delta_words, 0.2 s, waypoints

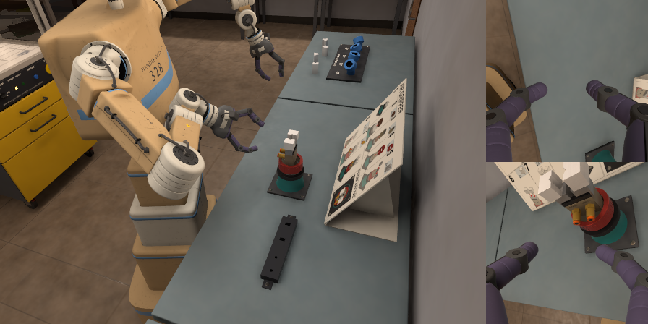R -4 595 829, 78 60 17, -30 60 -74, 59, tips 0 -38 146, 0 38 147. L 76 600 1221, 40 91 -4, 84 -39 -38, 40, tips 0 28 146, 0 -28 147. Base. Camera 780, -5 64 77, 100 7 0

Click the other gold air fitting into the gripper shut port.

done
